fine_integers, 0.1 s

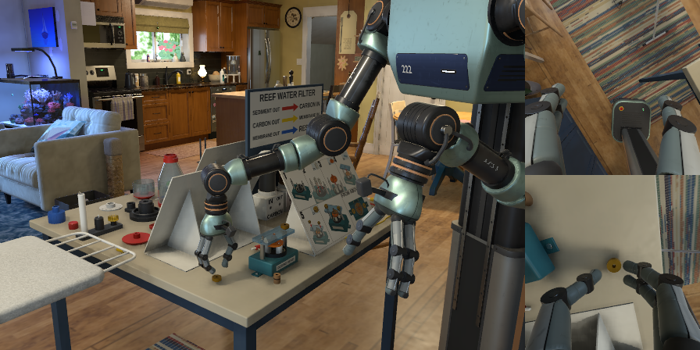R 508 -281 848, 0 0 -100, 93 36 0, 29, tips 0 -24 145, 12 23 146, -12 23 147. L 368 243 1062, 34 0 -94, 0 -100 0, 126, tips 0 75 145, 12 -74 147, -12 -74 147. Base. Camera 748 845 1386, -30 -92 -25, -95 31 1
50778,-28063,84756,17814,25877,-30,2947,0,-2386,14515,1152,2258,14601,-1152,2285,14662,36818,24297,106231,30903,33,5489,12610,0,7514,14544,1152,-7408,14654,-1151,-7408,14653,0,0,0

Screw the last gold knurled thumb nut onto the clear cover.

50762,-28084,83946,17235,26252,-28,2975,0,-2380,14518,1152,2337,14603,-1151,2293,14657,36820,24317,106222,30904,28,5472,12610,0,7516,14543,1151,-7410,14652,-1152,-7410,14652,-18,-10,2
